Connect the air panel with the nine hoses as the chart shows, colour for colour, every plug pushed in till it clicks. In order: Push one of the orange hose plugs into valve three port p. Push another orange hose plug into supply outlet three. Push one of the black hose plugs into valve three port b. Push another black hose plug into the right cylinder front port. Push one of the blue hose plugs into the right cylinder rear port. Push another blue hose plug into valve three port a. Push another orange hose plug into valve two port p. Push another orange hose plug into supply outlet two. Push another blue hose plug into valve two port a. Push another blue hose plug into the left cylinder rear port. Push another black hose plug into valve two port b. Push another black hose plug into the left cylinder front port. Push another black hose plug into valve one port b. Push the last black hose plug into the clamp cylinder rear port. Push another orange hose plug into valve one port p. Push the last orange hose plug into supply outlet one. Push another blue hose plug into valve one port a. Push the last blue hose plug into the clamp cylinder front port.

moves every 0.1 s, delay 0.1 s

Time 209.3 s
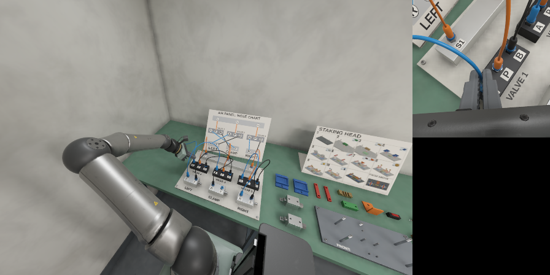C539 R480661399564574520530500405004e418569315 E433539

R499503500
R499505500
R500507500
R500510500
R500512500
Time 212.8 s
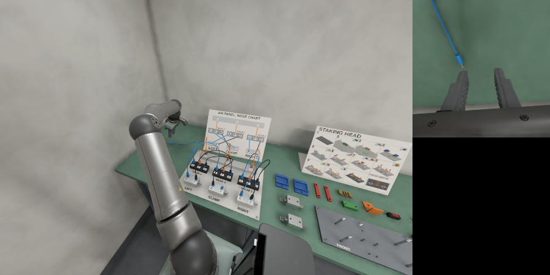C539 R437649440466593512467500406033e451569347 E433539

R490535537509500523500
R492535530507501519500
R493529519505501513500
R496522510503501507500
R498512504
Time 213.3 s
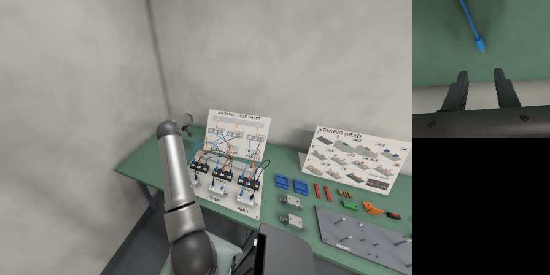C539 R433665454440578521466500406033e462583359 E433539

hold
hold
hold
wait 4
R499504500501496504497
R498509500502492507493
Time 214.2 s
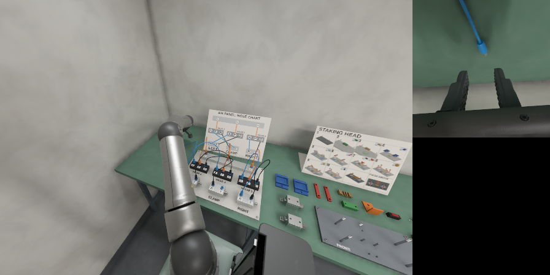C539 R433666454439577521467500406032e464585360 E433539

R497516501503489510500
R492520501503488512500
R491523502502492508500
R490521502
R491516501
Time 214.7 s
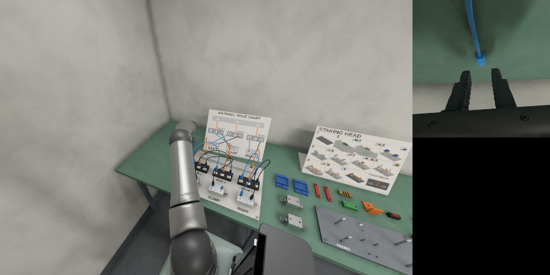C539 R429677455425565513484500401026e470600366 E433539

R495512501500500500497
R498505501500500500497
R500501500500500500477
hold
hold
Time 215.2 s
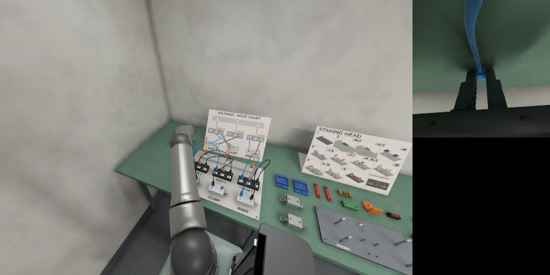C539 R427681455425565512484500401011e470603366 E433539

hold
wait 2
R500490499
R501478497499499498500
R503465491499495493500e488473490
R504456484499492488500
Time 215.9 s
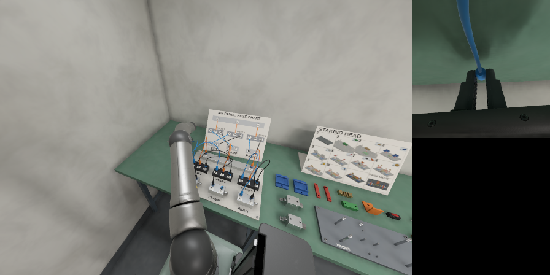C539 R428671453428568510487500401011e468596364 E433539

R505454474498490483500
R508457466499488480500
R508462461500487479500
R508467457500486478500
R508473454501486477500
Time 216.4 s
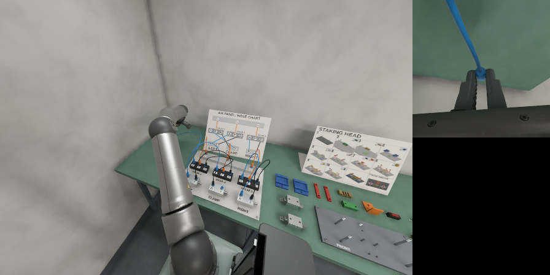C539 R432649434456590497509501400011e455571350 E433539

R509477453503486477500
R509480453505485477500
R509482453506485477500
R509484453507485477500
R510485453508486477500
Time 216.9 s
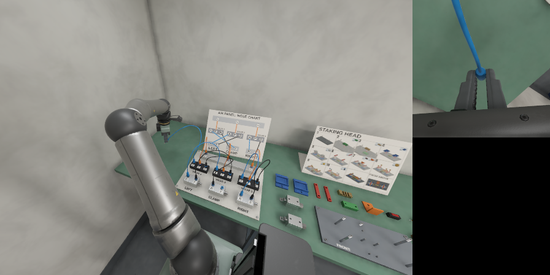C539 R437638409498600501536501407011e442551322 E433539

R511485453509486478500
R512485453510486479500e490477436
R513485452511486480500e497479434
R514485452512486481500e514476438
R518485452513487482500e536471446
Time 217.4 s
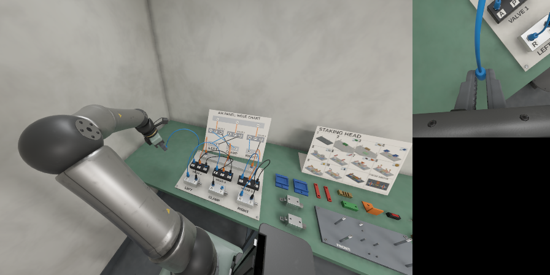C539 R444630383532591525560501420011e441537288 E433539

R521484452512488484500e555470458
R522484457510490487500e569473477
R522484465509492490500e580478499
R520487477506495494500
R516490487503498497500
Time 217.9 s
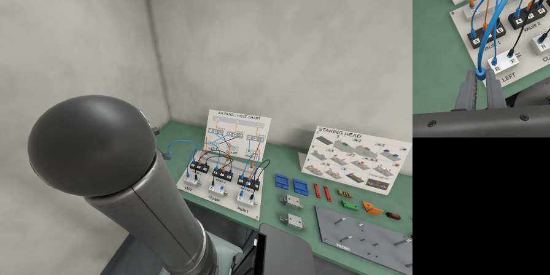C539 R455621362543577547573501432011e479524280 E433539

R508494495
hold
hold
R500500500
B499500500
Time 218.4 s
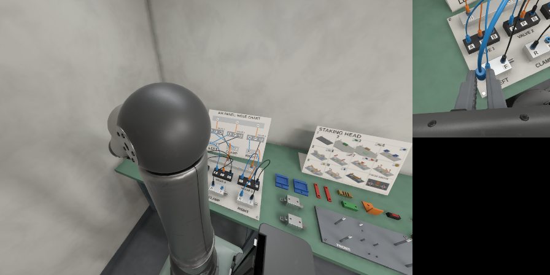C539 R457620360544576548573500432011e487524283 E433539

B493500500
B482500500
B469499500
B457499500
R501500500500499500500 B448499500
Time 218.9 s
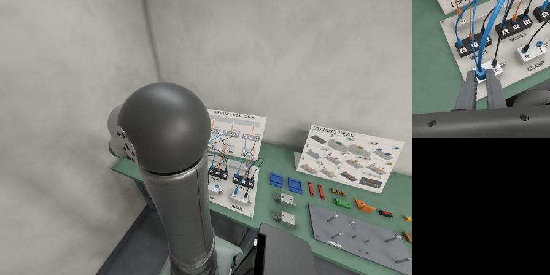C539 R457620360544576548573500432011e487524282 E433539

B442498499
B440499499
B442499500
B447498500
B454499500
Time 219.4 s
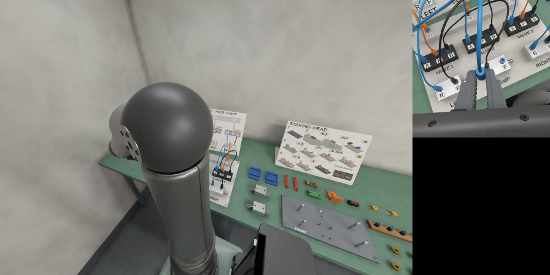C539 R457620360544576548574500433011e487524283 E433539

B464499500
B476499500
B490500500
hold
hold
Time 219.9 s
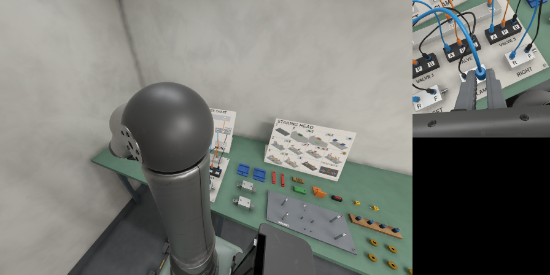C539 R457620360544576549574500433011e488524283 E433539

hold
hold
hold
R499507499
R498516498
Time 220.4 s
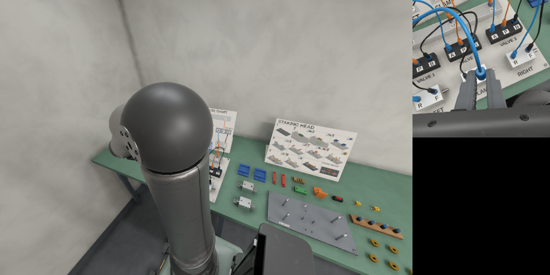C539 R457621360544576548574500433011e485524282 E433539

R495526497
R495535496
R494542496
R495545497
R496545499
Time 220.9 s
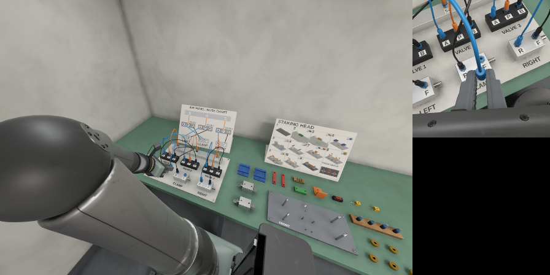C539 R455641358545575549574500433011e451531273 E433539

R501542503
R511534513
R520524523
R524516526
R522509524
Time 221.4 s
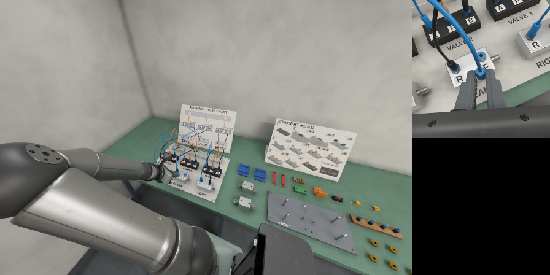C539 R462658367544576548574500433011e430544282 E433539

R516504518
R510502512
R505501505
hold
hold
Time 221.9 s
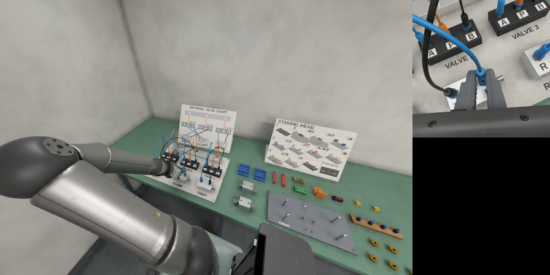C539 R467660372544576548574500433011e428546287 E433539

R500500500
hold
hold
R499500501
R498499501
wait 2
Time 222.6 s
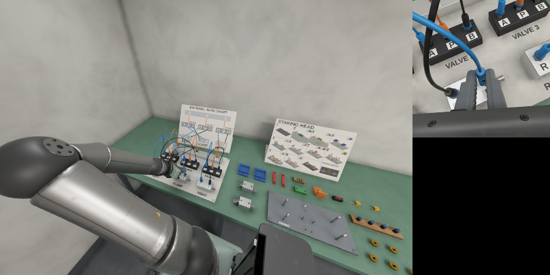C539 R467660373544576548574500433011e428546287 E433539

hold
R501504500
R501507499
R501508500
R500507500
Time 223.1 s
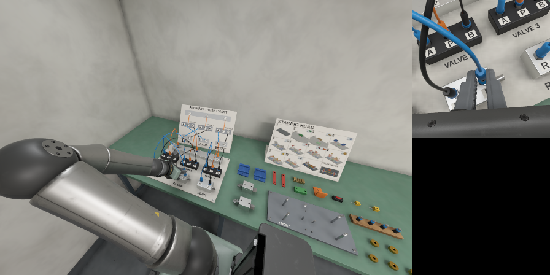C539 R467662373544576548574500433011e425548288 E433539

R500508500
R500509500
R500510500
R499512500
R499513501
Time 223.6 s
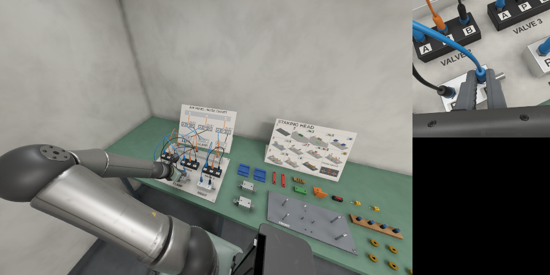C539 R467666373545575549574500432011e421553289 E433539

R499515501
R500514501
hold
hold
R499506500
R499502500
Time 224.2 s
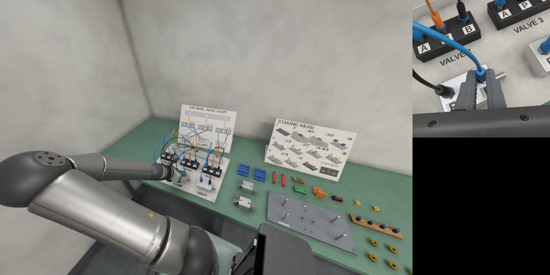C539 R467667373546574550574500432011e419555289 E433539

R499500500
R499499500
hold
hold
R499499500500500500513
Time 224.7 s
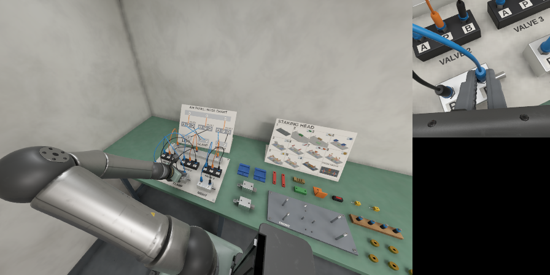C539 R467667372545575548574500432011e420553289 E433539

R499500500
R500501500
hold
hold
hold
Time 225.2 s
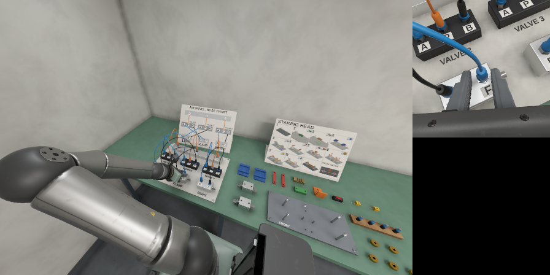C539 R467667373545575548574500432024e420554290 E433539

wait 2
R496492496
R490481492e522477488
R479470488e535466481
R468463487500500500504e539466477
R457464491
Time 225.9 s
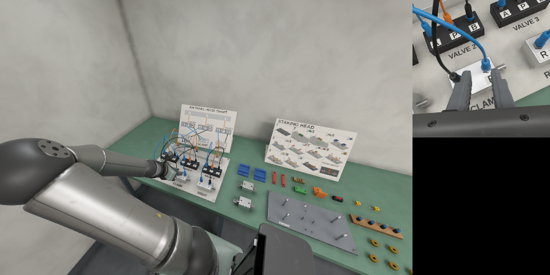C539 R458654368544575549574500433028e434541282 E433539

R449470498500500500503
R444476505
R442481509500500500503
R441484512
R441486513500500500503
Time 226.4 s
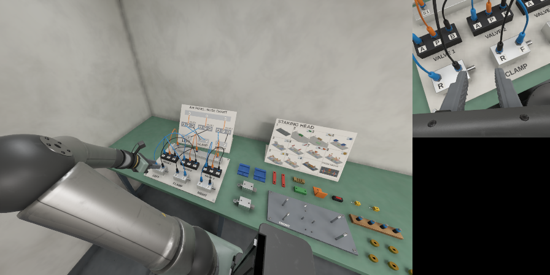C539 R427641371544575548574500433034e434540280 E433539

R442489517
R443494521499500501503
R445503526496500504500
R448511531494499506500
R452517535492499508500
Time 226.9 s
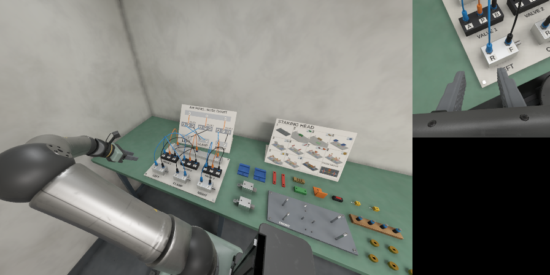C539 R395640383541580544574499433040e421554292 E433539

R454520535491500510500
R457518533491500509500
R462513528493499507500
R470506519496499505500
R480501511
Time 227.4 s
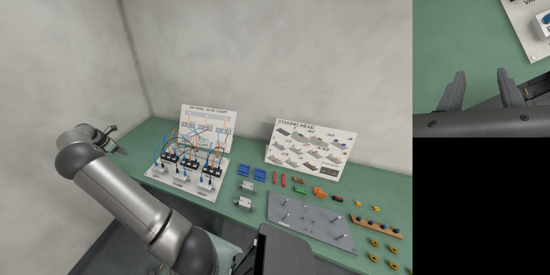C539 R374648398529590531574499433040e415573314 E433539

R490500505
R497500502
hold
hold
hold
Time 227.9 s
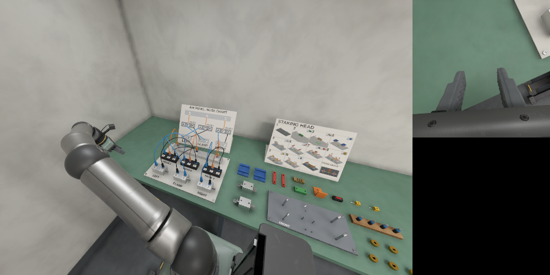C539 R371648400529590532574500433040e414576316 E433539

hold
hold
hold
hold
hold
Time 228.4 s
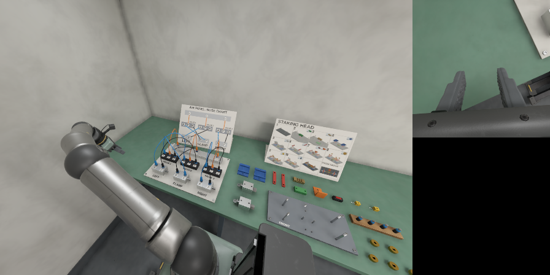C539 R371648400529590532574500433040e414576316 E433539

done
